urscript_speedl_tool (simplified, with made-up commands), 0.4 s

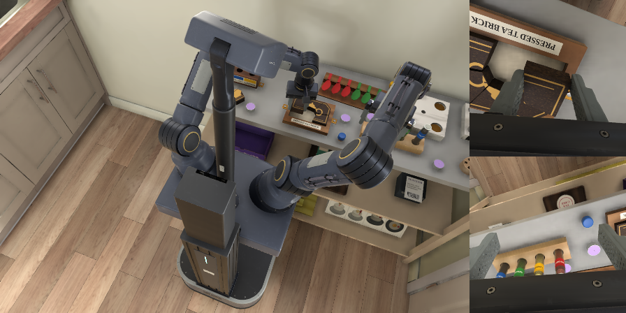R 466 886 635, 0 100 0, -84 0 54, 110. L 255 1065 863, 0 100 0, -99 0 11, 50. Base. Camera 2045, 1 86 51, 100 -1 0

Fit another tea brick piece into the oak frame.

right: speedl(in_tool([0.000, 0.000, 0.000, 0.00, 0.00, 0.00]), a=5)
right: rq_move(0)
left: speedl(in_tool([0.001, 0.001, 0.008, 0.00, 0.00, 0.00]), a=5)
left: rq_move(151)
set_base([0.000, 0.000, 0.000])
